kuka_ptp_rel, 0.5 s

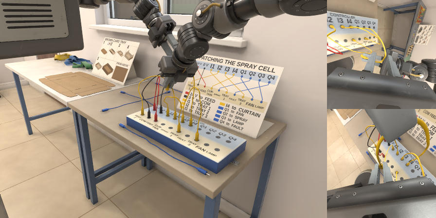R joints 81 41 -108 120 -30 -17 92, 466 -87 973, 21 61 -76, 90 -42 -9, 10. L joints 81 18 -85 98 -48 2 -24, 507 -79 1069, -1 -72 -70, -18 -68 71, 30. Torso joints 831. Base. Camera -83 -600 1208, 66 64 -40, 70 -71 1

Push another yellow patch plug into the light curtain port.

R: PTP_REL {A1 -1.65, A2 -0.63, A3 -0.29, A4 4.00, A5 0.02, A6 -7.59, A7 3.13}
R: GRIP(0.1)
L: PTP_REL {A1 0.94, A2 1.50, A3 0.73, A4 2.95, A5 -0.90, A6 -2.25, A7 3.22}
